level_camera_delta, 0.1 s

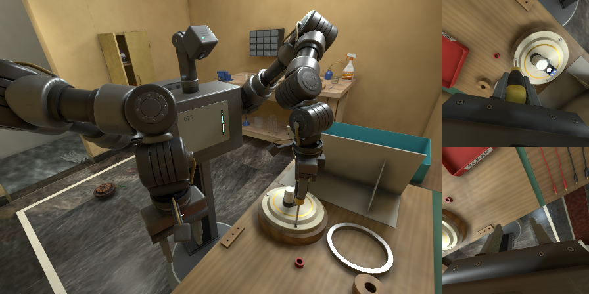R -105 385 288, 0 100 0, -83 0 -56, 56. L 196 405 464, 1 100 0, 29 0 96, 29. Base. Camera 634, -3 48 88, 100 7 0

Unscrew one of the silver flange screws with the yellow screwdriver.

R500500500 L500504500500464500471 B500500500
